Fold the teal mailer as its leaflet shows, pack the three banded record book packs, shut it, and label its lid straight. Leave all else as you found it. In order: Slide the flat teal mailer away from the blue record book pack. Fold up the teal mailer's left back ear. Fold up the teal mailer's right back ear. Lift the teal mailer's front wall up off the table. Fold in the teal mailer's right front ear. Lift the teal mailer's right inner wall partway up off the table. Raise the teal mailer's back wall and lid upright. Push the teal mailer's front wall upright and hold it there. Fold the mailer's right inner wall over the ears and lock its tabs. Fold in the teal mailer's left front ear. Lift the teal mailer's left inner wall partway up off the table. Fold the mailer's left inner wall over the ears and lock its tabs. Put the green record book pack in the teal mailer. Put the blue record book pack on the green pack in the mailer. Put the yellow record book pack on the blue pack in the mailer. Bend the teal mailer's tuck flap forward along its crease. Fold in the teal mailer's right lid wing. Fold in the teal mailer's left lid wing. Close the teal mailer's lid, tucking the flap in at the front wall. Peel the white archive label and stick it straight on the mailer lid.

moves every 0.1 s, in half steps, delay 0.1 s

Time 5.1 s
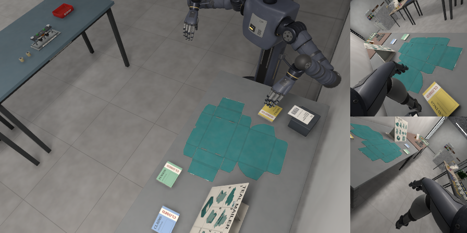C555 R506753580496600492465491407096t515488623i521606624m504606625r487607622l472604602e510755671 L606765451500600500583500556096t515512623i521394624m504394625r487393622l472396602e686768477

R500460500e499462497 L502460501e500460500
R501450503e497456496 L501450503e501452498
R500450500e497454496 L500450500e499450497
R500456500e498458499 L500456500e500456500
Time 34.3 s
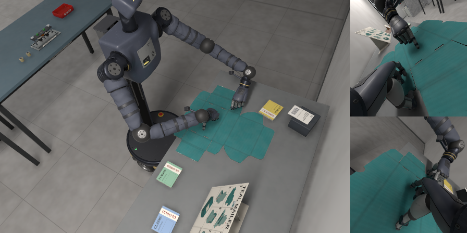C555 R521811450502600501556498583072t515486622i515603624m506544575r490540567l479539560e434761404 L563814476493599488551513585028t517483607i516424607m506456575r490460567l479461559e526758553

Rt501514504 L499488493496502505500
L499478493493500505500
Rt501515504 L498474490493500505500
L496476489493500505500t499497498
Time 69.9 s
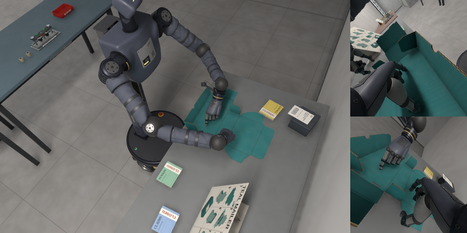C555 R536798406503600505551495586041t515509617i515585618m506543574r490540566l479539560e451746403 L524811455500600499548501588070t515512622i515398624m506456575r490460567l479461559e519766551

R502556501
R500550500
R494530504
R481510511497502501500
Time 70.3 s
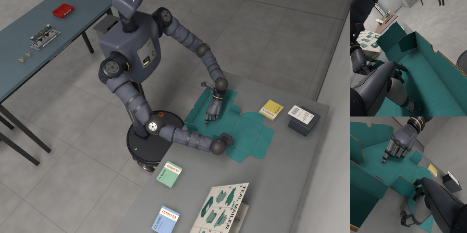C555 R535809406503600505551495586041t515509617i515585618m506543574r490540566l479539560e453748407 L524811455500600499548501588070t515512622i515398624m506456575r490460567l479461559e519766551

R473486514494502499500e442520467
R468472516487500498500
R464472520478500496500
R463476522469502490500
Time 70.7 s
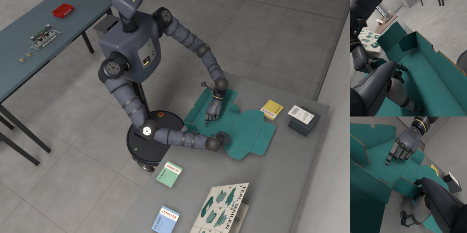C555 R531806408504600499552498586041t515509617i515585618m506543574r490540566l479539560e444752402 L524811455500600499549501587070t516513622i517398625m506456575r490460567l479461559e519766551

R463480522468502489500 Li499511503
R463486522468502489500 Li498511503
R463492522466500488500m499500501 Li498511502
R465496521468500489500
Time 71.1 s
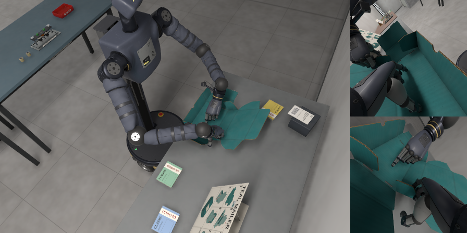C555 R524801411512596476555513583041t515509617i515585618m506543574r490540566l479539560e430753395 L523811455500600499549501587070t515512622i517398625m506456575r490460567l479461559e519766551

R478500514481500493500 Li498510502
R491504505 Li498510502
R497508501497498501500
R500508500
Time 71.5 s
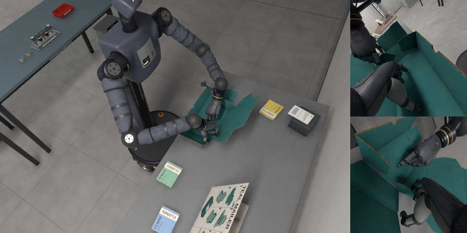C555 R519799414518591462556522580041t515509617i515585618m506543574r490540566l479539560e424753393 L523811455500600499549501587070t515512622i516398625m506456575r490460567l479461559e519766551

hold
Rm500501501 Li498511502
Lt502496501
Rm501501501
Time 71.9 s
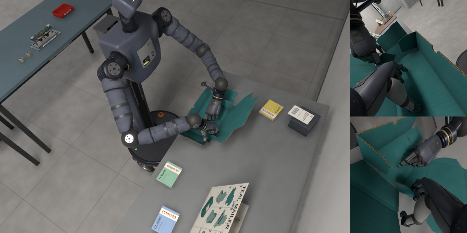C555 R519799414518591462556522580041t515509617i515585618m506543574r490540566l479539560e424753393 L523811455500600499549501587070t515512622i515398625m506456575r490460567l479461559e519766551

hold
R491510505496500498500
R474510512493502492500 Li499510502
R462514519489502486500
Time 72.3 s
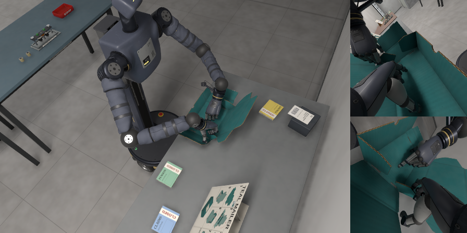C555 R518799415520590460557522579041t515509617i515585618m507544574r490540566l479539560e423754393 L523811455500600499549501587070t515513622i515399625m506456575r490460567l479461559e519766551

R460520523485500481500
R469524518487500485500m499500500
R485526508493500492500m499499500
R497528501 Lt503496501
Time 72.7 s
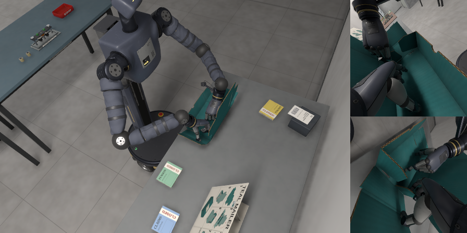C555 R511801418530583453560522577041t515509617i515585618m506544574r490540566l479539560e412756393 L523811455500600498549501587070t514512622i515399625m506456575r490460567l479461559e519766551

R501530498
R500532496m500501503 Li500510502
R499530493499500506500m500501504
R497530492
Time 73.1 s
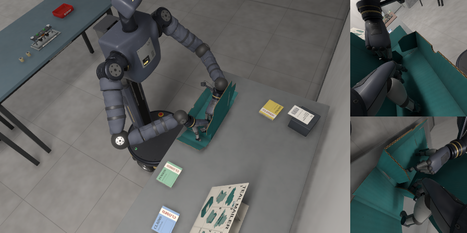C555 R511802419532582453560520577040t515509617i515585618m507542570r490540566l479539560e410757393 L523811455500600499549501587070t514512622i515398625m506456575r490460567l479461559e519766551

Rm499501505 Lt504496500
Rm499501506
hold
Rm500502507 Lt506497501
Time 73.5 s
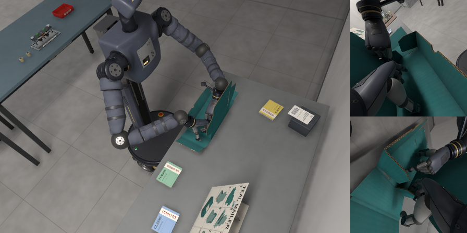C555 R511802419532582453560520577040t515509617i515585618m506542570r490540566l479539560e410757393 L523811456500600498549501587070t514512622i515398625m506456575r490460567l479461559e519766551

Rm500502508 Lt505496501
L504522502
Rm499503509 L503502504i500511502
L504476502
Rm499504509 L506438501t500500501i501508502
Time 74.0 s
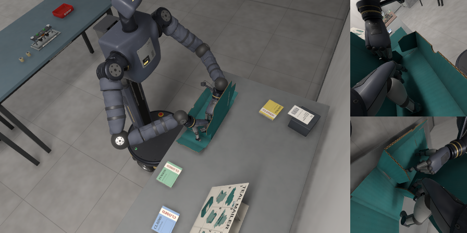C555 R511802419532582453560520577040t515509617i515585618m507541571r490540566l479539560e410757393 L523810456500600499549501587066t517510622i514401625m506456575r490460567l479461559e519765552

Rm499504510 L504410500500496500500t497503500i500493499
L504420506500484500500t497503500i500487497
Rm500505511 L504444515499470502500t498502500i500488497
L504468520497464501500
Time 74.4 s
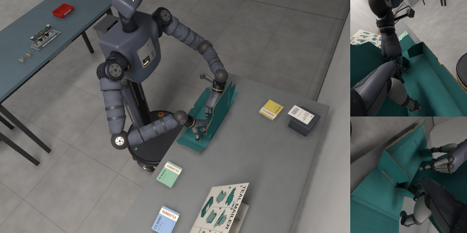C555 R511802419533582454560520577040t515509617i515585618m506542572r490540566l479539560e410757393 L523795457501600499544500590068t516511623i515401625m506456575r490460567l479461559e523761553

Rm500506511 L506484521496464498500
Rm499506510 L506492519498464499500
L505496518497464501500
L504500520497464501500
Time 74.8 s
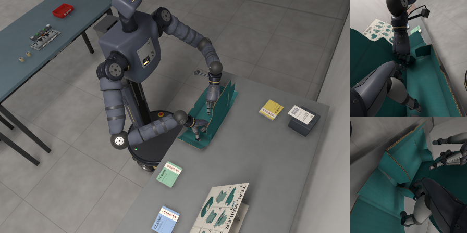C555 R511802419533582454560520578041t515509617i515585618m507543574r490540566l479539560e410757393 L523789462502600497518502598072t515512623i515394624m506456575r490460567l479461559e522763562

L506502521498464499500
L506502521498464499500
Rm499504508 L504504520498464499500
L504504520498464499500
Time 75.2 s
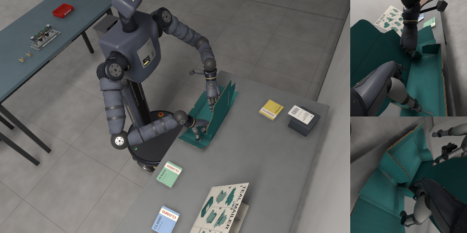C555 R511801419533582454560519578041t515509617i515585618m506544575r490540566l479539560e410757393 L523788467503600495491505599072t515512623i515394624m506456575r490460567l479461559e518766568

Rm499503507 L505502518496464498500
L505502518496462498500
L504504520497464501500
Rm500502506 L502504519497464501500
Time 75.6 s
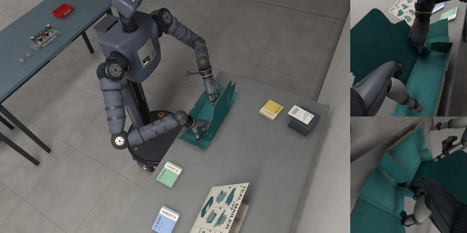C555 R512801419533582454560519578041t515509617i515585618m506544575r490540566l479539560e410757393 L524788472506600494464508593072t515512623i515394624m506456575r490460567l479461559e512769572

L504504520498464499500
L504502520498464499500
Rm499502505 L504502520498464499500
Rm499501505 L502502519498464499500
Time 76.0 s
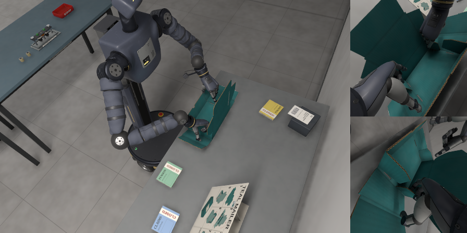C555 R512801419533582454560519577041t515509617i515585618m507544575r490540566l479539560e410757393 L524788477508599493440510580072t515512623i515394624m506456575r490460567l479461559e506774574

L503504517498464499500
Rm499501505 L503504517498464499500
R495532493 L502502519498464499500e478514489
L502502519498464499500e481514489
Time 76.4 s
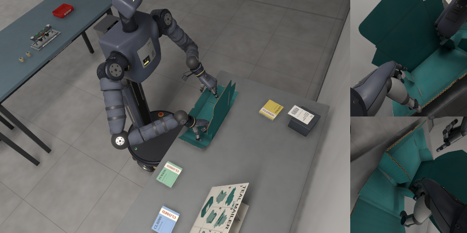C555 R512801419533582454560519577041t515509617i515585618m506544574r490540566l479539560e410757393 L524788482510599493421512560072t515512623i515394624m506456575r490460567l479461559e500778573

Rm499501505 L503502517498466499500e479514488
L504502511500478500500
hold
hold
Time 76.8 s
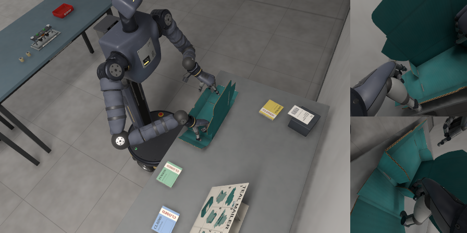C555 R512801419533582454560520577041t515509617i515585618m506543574r490540566l479539560e410757393 L524788486512599494409514540072t515512623i515394624m506456575r490460567l479461559e496780571

hold
Rm500501505
hold
L504504493
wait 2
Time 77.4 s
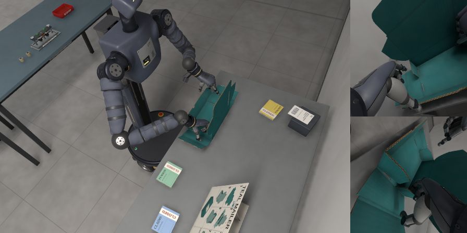C555 R512802419533582454560520577040t515509617i515585618m506543574r490540566l479539560e410757393 L524788486512599494409514540072t515512623i515394624m506456575r490460567l479461559e496780570

L502502496
hold
Rm500502505
Lt500503499i501496498m500499504
Lt499511495i503487494m499490522r499498513l500501504
Lt498518489i504481488m498455539r497476541l499494529
Lt502519486i505483487m498423528r494435544l494461545
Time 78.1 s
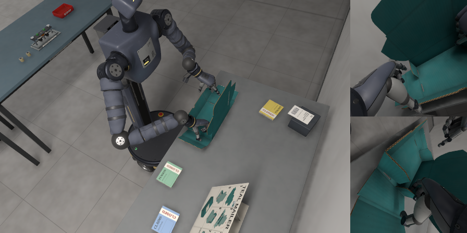C555 R512802419533582454560520577041t515509617i515585618m507543574r490540566l479539560e410757393 L524788485512599494409514540079t515516622i516389621m506455583r490460570l479462560e496780570

Lt503513489i503489490m499427507r498415520l490420522
Rm499502506 Lt501507493i502494494r501442499l491426496
Lt497502497l495456479
Lt498501499r501490494l500486487
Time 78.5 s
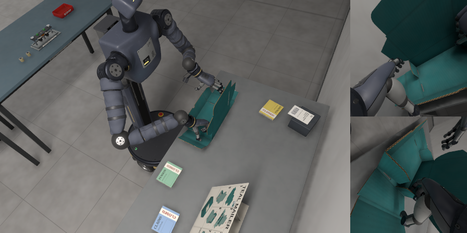C555 R512802419533582454560520577041t515509617i515585618m507543574r490540566l479539560e410757393 L524788485512599494409514540096t517536607i521372608m504373610r487380610l469390597e496780570

Rm499502505 Lt500497503i500503503m500504503r500499502l504503503
L506508496t501489509i500511510m500511510r500508508l504511511
L509516495501500498500t500488509i500511509m500511509r500511509l502512510
Rm499501506 L509520495t500489507i500513509m500512508r500512508l500505504
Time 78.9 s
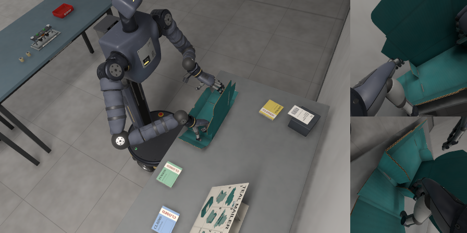C555 R512802419533582454560520577041t515509617i515585618m506543574r490540566l479539560e410757393 L524789485512599494409514540096t515532610i521375611m504375613r488376611l472384593e496780570

L509518495499498497500t500494504i500507504m500505504r500506504l500503502
L509518495t500496502i500505503m500504503r500504503
L509518495t500497502i500503502m500504502
L516514490i500499500m500501500r500501500
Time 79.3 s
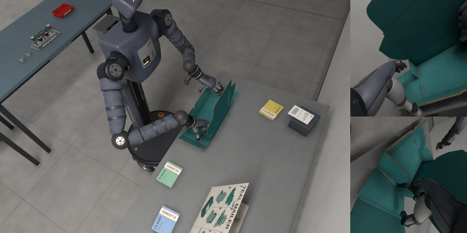C555 R512801419533582454560520577040t515509617i515585618m506543574r490540566l479539560e410757393 L526792485514599494409515539096t515521618i521387620m504385621r488387619l472390598e495781572

L523508485501500503500t500495501i500507503m500505502
Rm499502505 L525506481t500489503i500510504m500507503r500506502l500506504
L525508481t501488503i500510503r500506503
L520510485t501488504i500508503m500506502r500507502l500506504
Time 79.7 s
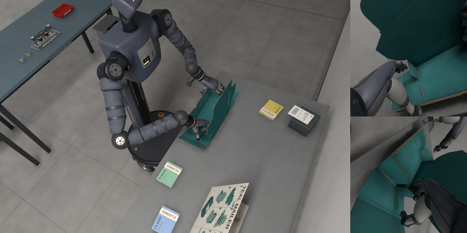C555 R512801419533582454560520577040t515509617i515585618m506543574r490540566l479539560e410757393 L529794483513599495409514539096t514516620i521393623m504391623r488389619l472392600e496780570

L513512491t501505499i500492497m500495498r500496498l500496497
L507516495502500505500t501509498m500494498
L501518498503500508500t501510497i500492497
L501518498505500509500t500506498l500498499
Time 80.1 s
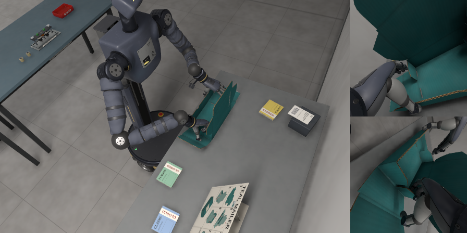C555 R512801419533582454560520577040t515509617i515585618m506543574r490540566l479539560e410757393 L532796481512599495409513539096t515516621i521391622m504390623r488390619l472393600e497780569

L500520500505500509500
Rm500502505 Lt500500501
Lt500498501
Lt501497501i501505502
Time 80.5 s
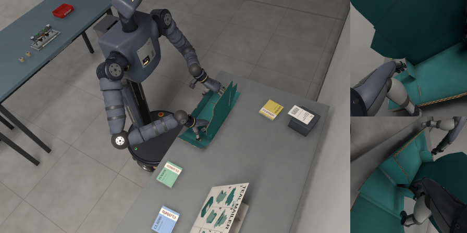C555 R512801419533582453560520577041t515509617i515585618m506543574r490540566l479539560e411757393 L531797482509599495409510540096t515522619i521385620m504389623r488389619l472391599e496780569

Lt501496501i501506502
Rm500501505 Lt500495502i501508504m500502502r500502502l500503502
L506516496505500507500t500485505i500509504m500503501r500505503l500505503
L507518495t500471506i500516505m500507501l500504503
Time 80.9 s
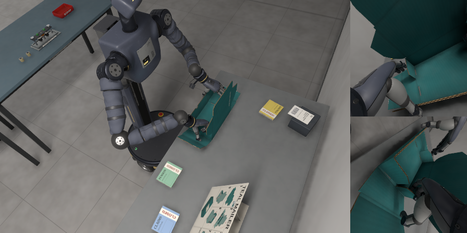C555 R512801419533582454560520577041t515509617i515585618m506543574r490540566l479539560e410757393 L531797482509599495409511540096t515519620i521386620m504389623r488389619l472392599e496780569

L509518495t501457504i500524506m500510501
L509520495t501460500i500525506m500509501
Rm499501505 Lt502463499i500527506m500508501r500503500l500502501
Lt503472500i500525506m500505501r500504500l500503502
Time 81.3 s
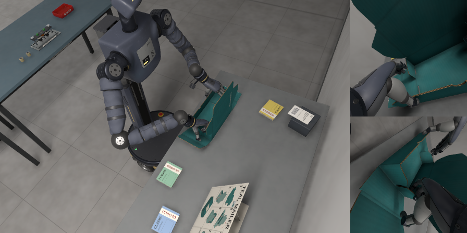C555 R512801419533582453560520577041t515509617i515585618m507543574r490540566l479539560e410757393 L532797481509599495409511540085t513494625i521389621m504400625r488394622l472395602e497780569

Lt501529499i501496500m500499501r500506500l500504502
Lt500550495i501482498m500491500r500497500l500499499
Rm499502506 Lt500542493
Lt500514496l500498499
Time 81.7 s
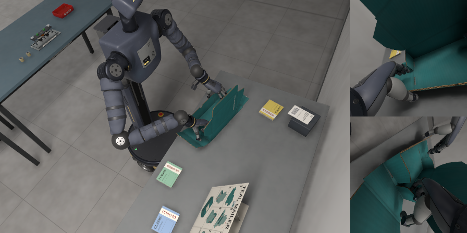C555 R512802419532582454560520577040t515509617i515585618m506543573r490540566l479539560e410757393 L532799481507600497409507540084t515500626i521402626m504400626r488398622l472399604e497780568

Lt500498501m500498500l500499500
R502502496500500500500m500503506
hold
R504506497
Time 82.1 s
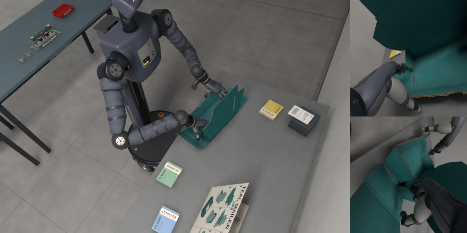C555 R512801419532583454560520577041t515509617i515585618m506543575r490540566l479539560e410757393 L532799481506600497408507540096t515513623i521395624m504394625r488393622l472396603e497780568

hold
hold
R495526493496500507500 L500500500
R489538490496500509500m500501501 L499500502
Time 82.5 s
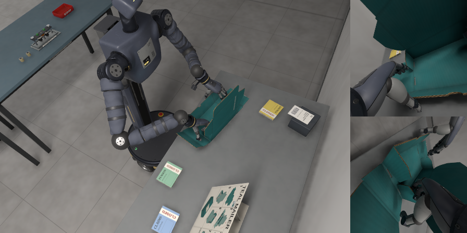C555 R512801419533582454560519578041t515509617i515585618m506545577r490540566l479539560e410757393 L532799481506600497409507540096t515512623i521395624m504394625r488393622l472396603e497780568

R487538489496502509500m500500502
hold
R489538490m499499503
L502502496500500500500
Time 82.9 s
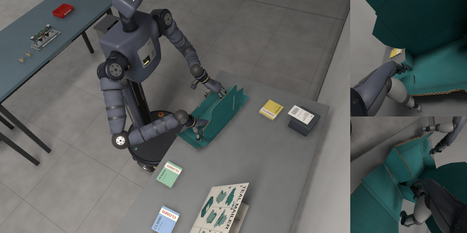C555 R512802419532582453560521577041t515509617i515585618m507544573r490540566l479539560e411757393 L532799482506600497408507540096t515512623i521395624m504394625r488393622l472396603e497780568

hold
Rm499501506
hold
Rm500501507 L502498496t500503498i500496498m500497498r500497498l500497498
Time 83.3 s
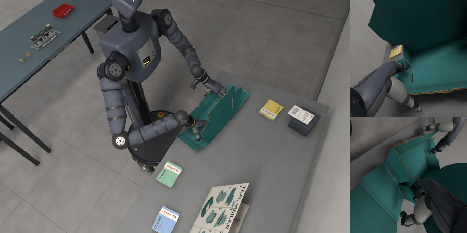C555 R512802419532582453560521577040t515509617i515585618m506542571r490540566l479539560e411757393 L532799482507600497409507540096t515512623i521395624m504394625r488393622l472396603e497780568

R493534496 L502476496t500504498
R496534500m500502508 L504454497t500505497i500495498m500495498r500496498l500496497
R497534501 L511450496499508497500i500497498r500497499
R497534501m500502509 L521462494496518494500l500497498
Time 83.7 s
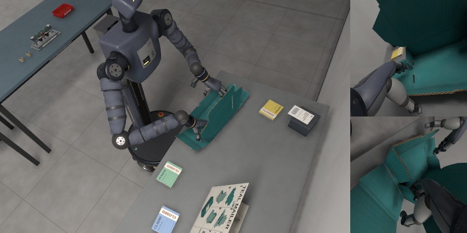C555 R512802419532582453560521577040t515509617i515585618m506541570r490540566l479539560e411758393 L532794482507600497409507540096t515515621i521391622m504391623r488390620l472395602e498780567

R497534501m500503510 L529482494494526490500
R497534501 L530498493494528490500
Rm499504510 L521504494496518494500l499496497
hold
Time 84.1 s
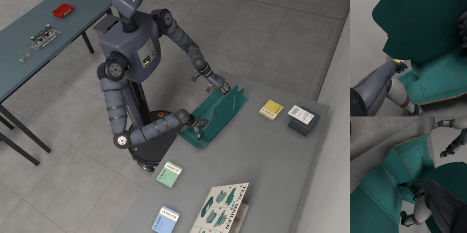C555 R513802420532582453560521577040t515509617i515585618m507541572r490540566l479539560e412758394 L537788481512599492417515554096t515517620i521389621m504389623r488389619l472394601e503776572

Rm499505510 L504504497
Rm499505510
Rm499505511
Rm499506511
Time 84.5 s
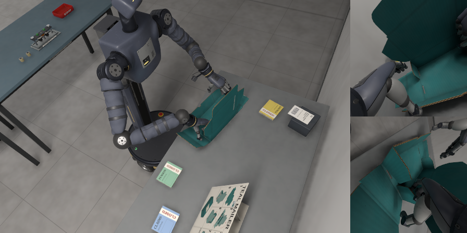C555 R513802420532582453560521577040t515509617i515585618m506542572r490540566l479539560e412758394 L537789481513599491419516556096t515517620i521389621m504389623r488389619l472393600e503776573

L506504496
hold
hold
hold
L506516496
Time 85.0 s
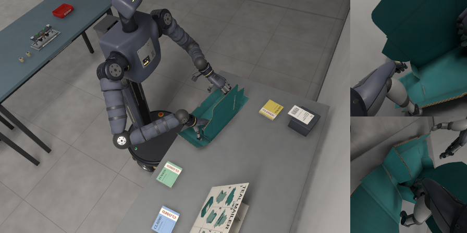C555 R513802420532582453560520577040t515509617i515585618m506543573r490540566l479539560e412758394 L538789481513599491419516556096t515517620i521389621m504389623r488389619l472393600e503776573

L507528495
L512528490502500501500
L519522485
L523516480501500503500
